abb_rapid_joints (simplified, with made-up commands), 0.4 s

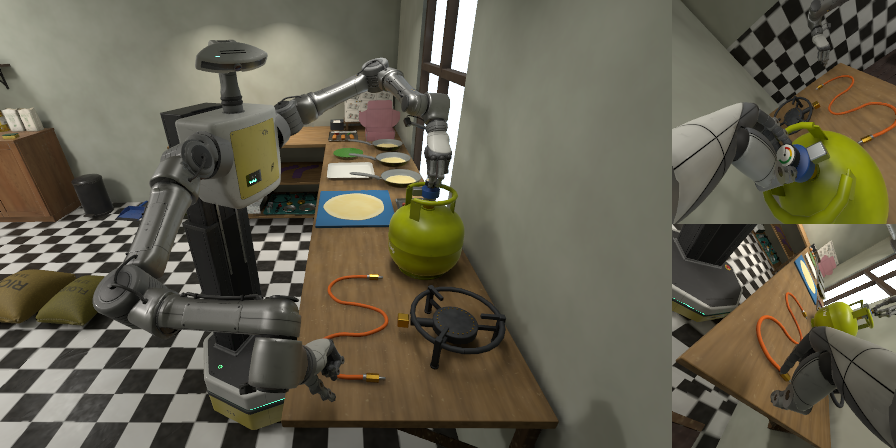R joints 24 61 -14 87 105 -82 -105, 597 -446 90, 38 13 -91, -32 95 0, 17, tips 15 27 134, 16 74 136, 7 47 80, -11 44 71. L joints 101 69 -94 106 116 -42 -14, 656 175 328, 0 1 -100, -44 90 0, 29, tips 15 -28 134, 26 -74 136, 6 -73 135, -11 -47 60. Torso joints 718. Base. Camera 816 -849 732, -38 79 -49, 90 43 -3
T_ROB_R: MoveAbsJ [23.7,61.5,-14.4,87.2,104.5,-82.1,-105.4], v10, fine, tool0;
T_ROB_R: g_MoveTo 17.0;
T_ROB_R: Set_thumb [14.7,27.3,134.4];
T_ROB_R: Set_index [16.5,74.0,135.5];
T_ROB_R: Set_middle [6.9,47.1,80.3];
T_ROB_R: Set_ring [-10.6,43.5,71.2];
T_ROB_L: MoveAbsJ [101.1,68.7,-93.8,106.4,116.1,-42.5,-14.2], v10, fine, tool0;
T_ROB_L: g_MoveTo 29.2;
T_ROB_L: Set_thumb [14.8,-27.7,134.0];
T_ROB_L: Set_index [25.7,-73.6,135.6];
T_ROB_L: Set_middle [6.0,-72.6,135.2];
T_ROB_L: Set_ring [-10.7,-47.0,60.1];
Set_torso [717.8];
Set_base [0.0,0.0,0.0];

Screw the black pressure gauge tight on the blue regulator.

T_ROB_R: MoveAbsJ [23.5,61.6,-14.3,87.5,104.6,-82.1,-105.3], v10, fine, tool0;
T_ROB_R: Set_thumb [14.7,27.4,134.4];
T_ROB_R: Set_index [15.8,73.8,135.7];
T_ROB_R: Set_middle [6.8,47.4,80.2];
T_ROB_R: Set_ring [-11.1,43.5,71.3];
T_ROB_L: MoveAbsJ [92.8,63.9,-80.0,93.8,130.1,-61.4,-46.7], v150, fine, tool0;
T_ROB_L: g_MoveTo 14.1;
T_ROB_L: Set_thumb [15.8,-52.6,126.0];
T_ROB_L: Set_index [23.8,-60.4,131.6];
T_ROB_L: Set_middle [6.7,-61.5,131.2];
T_ROB_L: Set_ring [-10.7,-47.1,60.1];
Set_base [0.1,0.1,0.0];
